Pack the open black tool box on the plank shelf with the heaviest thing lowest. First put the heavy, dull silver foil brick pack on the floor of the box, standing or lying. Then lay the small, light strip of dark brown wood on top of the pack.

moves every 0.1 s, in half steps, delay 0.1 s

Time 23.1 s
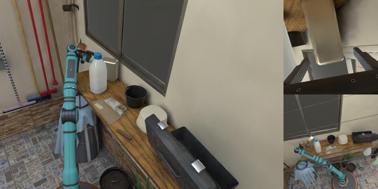C537 R435698615597523491509501600110

R566492480501506494500
R581490478500506493500
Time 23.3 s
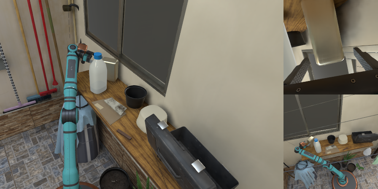C537 R437698614597523491509501600110

R581490478500506493500
R574492480
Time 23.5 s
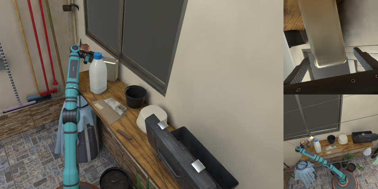C537 R442698613597521489511501599110

R558494483500504496500
R545494486501504497500
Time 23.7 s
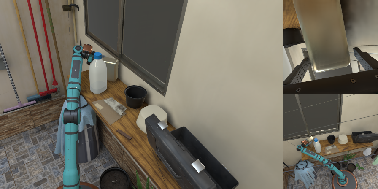C537 R448697611597519488513500599110

R535494488
R525496491501502497500
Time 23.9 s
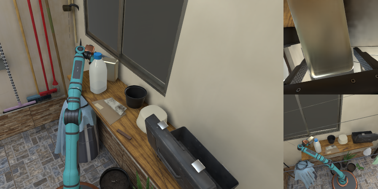C537 R452697611597518487514500599110

R517496494
hold
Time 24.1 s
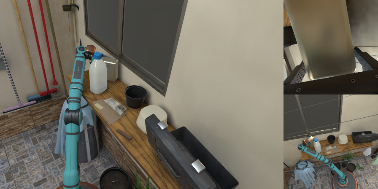C537 R454697610597518486514500599110

hold
R502498496500500500493
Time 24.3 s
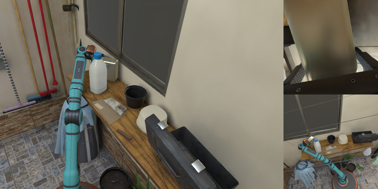C537 R455696610597517486515500599110

hold
R502498496500500500493
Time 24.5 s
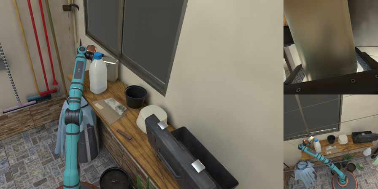C537 R455696610597517486515500599103

hold
R501498497500500500493
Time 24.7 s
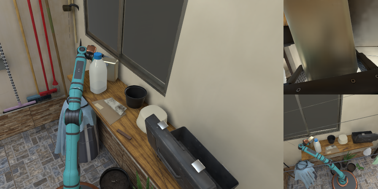C537 R455696610597517486515500599096

hold
R501498497500500500493
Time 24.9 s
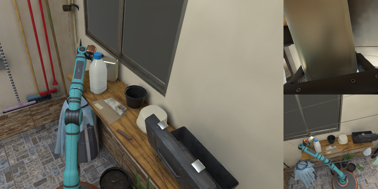C537 R456696610597517486515500599089

hold
R501498497500500500493
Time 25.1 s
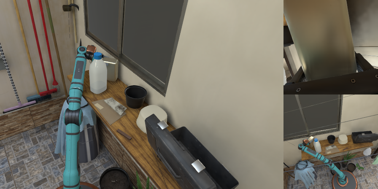C537 R455696610597517485515500599084

hold
hold
R501498497500500500504
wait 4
R501488497
R500476496500498500500
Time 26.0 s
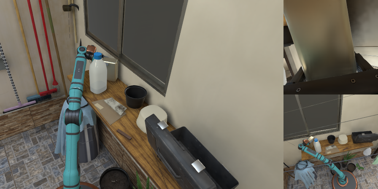C537 R455696610597517485515500599085

R493460493501494502500
R482440486500488500500
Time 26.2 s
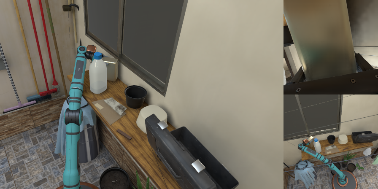C537 R455696610597518486514501599085

R468416480502478499500
R457396477502468499500
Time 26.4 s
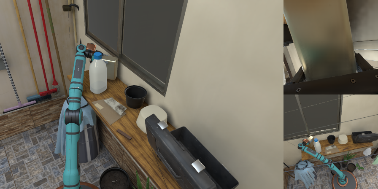C537 R454692609598519489511501599084

R456378478502458499500
R457372480502452496500
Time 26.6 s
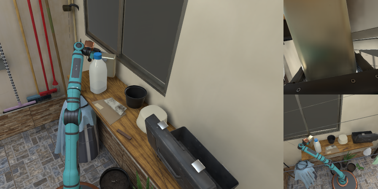C537 R451684608598519497503500600084

R467370485504450495500
R478372488506448491500
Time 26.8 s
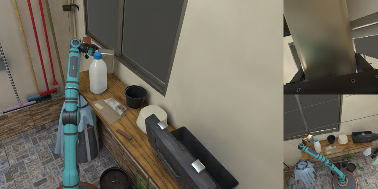C537 R447675607598519510490499600084

R487372487508448490500
R498372485510448489500
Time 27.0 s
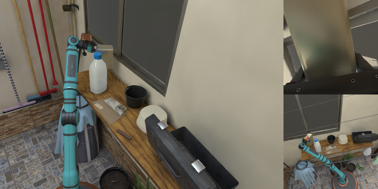C537 R445665606596518523477498597084

R506370480510450489500
R515370472511450488500
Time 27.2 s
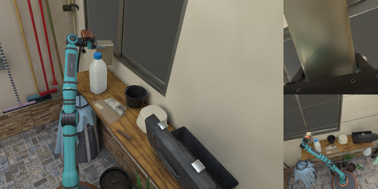C537 R445656605592515536464496593084

R526374463511456488500
R533382451511460488500
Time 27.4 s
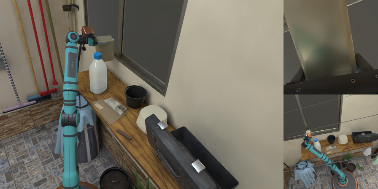C537 R446647604587512548452495588085

R537402446510470489500
R535426450506480491500
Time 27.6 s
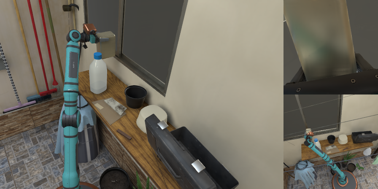C537 R448639601581509557443494582084

R524452464
R513474480502494496500
